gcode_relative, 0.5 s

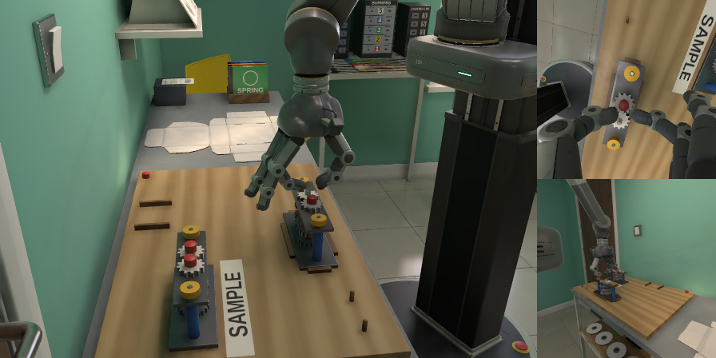R 527 82 143, 2 7 -100, 98 -21 0, 20, tips 0 -25 159, 30 99 174, 0 19 161, -30 103 174. Base. Camera 1016 760 555, -46 -78 -43, -86 51 0

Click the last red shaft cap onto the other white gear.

G91 G1 X33.6 Y-89.1 Z8.8 A-2.0 B-1.6 C15.6 S20.5
M100 (thumb) 0.0 2.3 -1.0
M100 (index) 0.0 14.5 -10.7
M100 (middle) 0.0 -0.4 -1.0
M100 (ring) 0.0 9.7 -8.6
